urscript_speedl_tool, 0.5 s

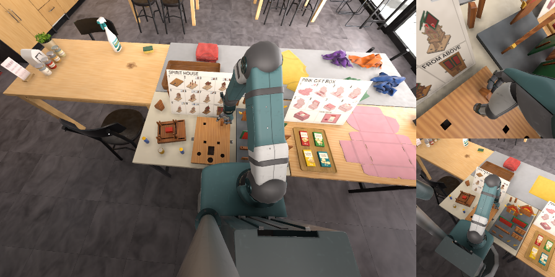R 81 801 499, -60 80 -5, 80 60 7, 30, tips 18 27 124, 23 70 97, 5 73 103. Base. Head 1 65. Camera 856, 0 91 42, 100 0 0

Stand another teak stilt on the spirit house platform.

speedl(in_tool([0.000, -0.004, -0.013, 0.00, 0.00, 0.00]), a=5)
rq_move(164)
set_thumb([-0.001, 0.000, 0.000])
set_index([0.000, 0.000, 0.000])
set_middle([0.000, 0.000, 0.000])
set_base([0.000, 0.000, 0.000])
set_head([0.00, 0.00])
